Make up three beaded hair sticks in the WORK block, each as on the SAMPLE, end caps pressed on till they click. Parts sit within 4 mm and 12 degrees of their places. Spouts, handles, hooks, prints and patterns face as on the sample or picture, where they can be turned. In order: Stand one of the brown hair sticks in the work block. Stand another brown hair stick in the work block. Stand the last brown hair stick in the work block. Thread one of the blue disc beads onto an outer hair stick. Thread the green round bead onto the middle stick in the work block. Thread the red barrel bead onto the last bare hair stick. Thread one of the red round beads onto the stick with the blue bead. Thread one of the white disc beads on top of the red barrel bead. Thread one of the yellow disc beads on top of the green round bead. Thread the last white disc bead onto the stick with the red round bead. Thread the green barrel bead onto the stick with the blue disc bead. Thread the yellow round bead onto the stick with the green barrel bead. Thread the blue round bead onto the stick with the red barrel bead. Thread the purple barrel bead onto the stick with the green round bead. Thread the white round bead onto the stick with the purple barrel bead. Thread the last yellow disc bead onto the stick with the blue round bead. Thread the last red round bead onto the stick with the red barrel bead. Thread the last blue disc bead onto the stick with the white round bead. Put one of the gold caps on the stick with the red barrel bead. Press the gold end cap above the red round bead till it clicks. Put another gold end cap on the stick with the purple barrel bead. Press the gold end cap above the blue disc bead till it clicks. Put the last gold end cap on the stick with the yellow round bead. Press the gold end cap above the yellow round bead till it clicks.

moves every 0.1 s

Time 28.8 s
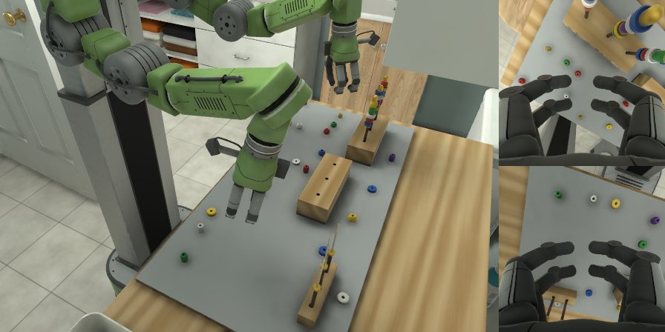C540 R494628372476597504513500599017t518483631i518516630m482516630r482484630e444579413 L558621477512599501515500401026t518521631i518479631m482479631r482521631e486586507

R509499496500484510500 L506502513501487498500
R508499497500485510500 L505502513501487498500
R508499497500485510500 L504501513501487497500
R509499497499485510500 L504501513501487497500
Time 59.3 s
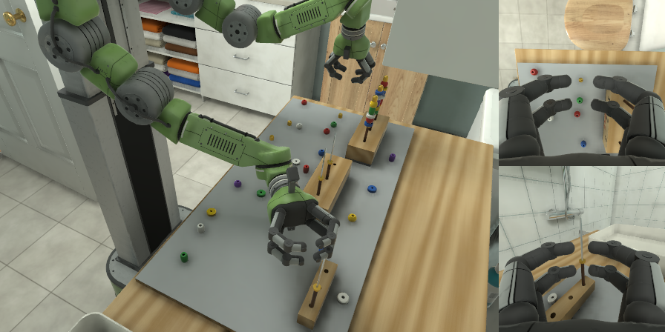C540 R523628344522500402402500478015t518484630i518516630m482516630r482484630e441598425 L569626502514596526589500454026t518521631i518479631m482479631r482521631e491591510

R499499500
hold
R500499499
R501500492501500500500
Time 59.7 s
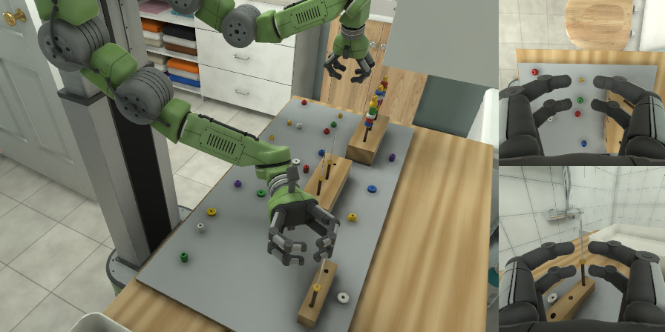C540 R523628344522500402402500478015t518484630i518516630m482516630r482484630e441598425 L569625502514596526589500454026t518521631i518479631m482479631r482521631e491591510

R503500485503500501500
R504499481504500501500e509492492
R503499480503500500500
R502499483
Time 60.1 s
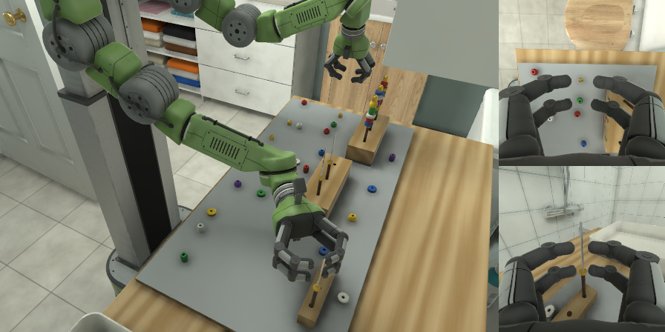C540 R525628335522505402402500478015t518484630i518516630m482516630r482484630e444596422 L569626502514596526589500454026t518521631i518479631m482479631r482521631e491591510

R501500488501500500500
R501499494
hold
R499499500
Rt500503500i500498500m500497500r500502500
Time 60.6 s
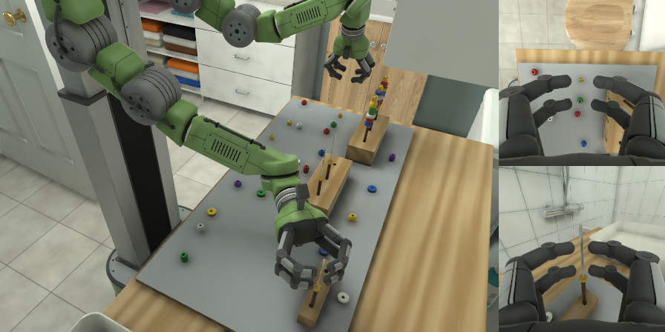C540 R526628333522505403402500478015t518484630i518516630m482516630r482484630e446596420 L569626502514596526589500454026t518521631i518479631m482479631r482521631e491591510

Rt500505500i500495500m500495500r500505500
Rt500505500
Rt500504500i500495500m500495500r500505500
Ri500495500m500495500r500505500
